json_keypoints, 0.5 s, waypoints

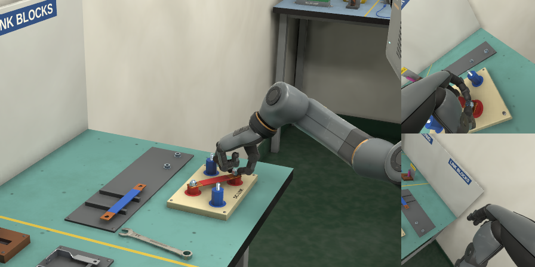R 495 -155 453, 0 0 -100, 100 0 0, 96, tips 17 -13 122, 29 106 124, 6 107 125, -18 107 121. L 480 124 38, 0 -1 -100, -99 11 0, 3, tips 17 -32 107, 25 -58 109, 6 -45 64, -14 -42 57. Camera 445 1500 719, 8 -92 -39, -100 -9 2
{"right": {"points": [494.8, -155.3, 572.9, 436.7, -155.3, 452.9, 552.7, -155.3, 452.8], "thumb": [16.8, -12.7, 121.9], "index": [29.1, 105.9, 123.5], "middle": [5.6, 107.0, 124.6], "ring": [-18.0, 106.8, 121.1]}, "left": {"points": [480.0, 125.0, 158.1, 468.3, 125.6, 38.2, 491.2, 123.1, 38.1], "thumb": [17.4, -32.2, 107.3], "index": [25.0, -58.4, 108.8], "middle": [5.6, -45.0, 63.5], "ring": [-13.5, -42.3, 56.6]}}

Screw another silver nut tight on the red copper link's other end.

{"right": {"points": [494.4, -155.4, 573.1, 436.3, -155.3, 453.1, 552.3, -155.5, 453.0]}, "left": {"points": [478.8, 124.3, 160.6, 466.5, 122.6, 40.6, 491.0, 124.4, 40.5], "thumb": [17.4, -30.6, 107.3], "index": [25.0, -60.0, 108.7], "middle": [5.6, -45.0, 63.4], "ring": [-13.3, -41.6, 57.0]}}
